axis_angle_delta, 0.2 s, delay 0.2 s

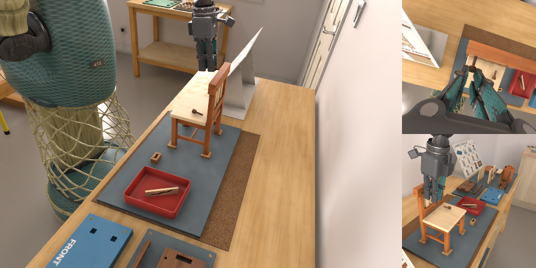R 650 112 268, 15 5 -99, 33 -95 0, 13. Camera 1107 -549 612, -45 65 -61, 78 62 8

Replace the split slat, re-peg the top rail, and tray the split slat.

position: 0.4 0.1 0.0; gripper: 1.2
